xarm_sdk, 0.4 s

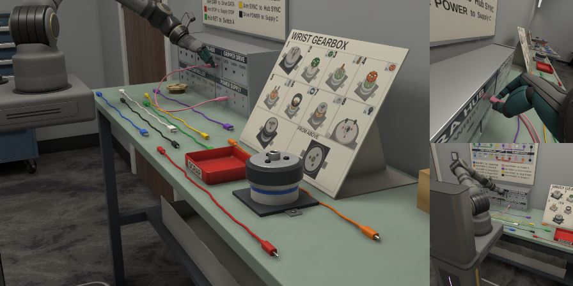R 566 93 932, 58 0 -82, 1 -100 1, 0, tips 12 30 103, 13 48 105, 6 38 53. Base. Camera -73 -1542 1224, 35 89 -30, 93 -38 -4
arm.set_servo_cartesian([565.5, 92.8, 932.5, 179.3, -35.4, 1.0])
arm.set_gripper_position(1)
arm.move_thumb(11.9, 30.3, 103.4)
arm.move_index(13.3, 48.3, 105.4)
arm.move_middle(5.6, 37.6, 52.5)
base.move(0.0, 0.0, 0.0)

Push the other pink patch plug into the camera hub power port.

arm.set_servo_cartesian([575.2, 95.9, 930.5, 179.6, -35.6, 1.3])
arm.set_gripper_position(0)
arm.move_thumb(17.7, 57.8, 89.1)
arm.move_index(19.5, 18.0, 88.0)
arm.move_middle(5.5, 37.7, 53.3)
base.move(0.2, 0.0, 0.0)
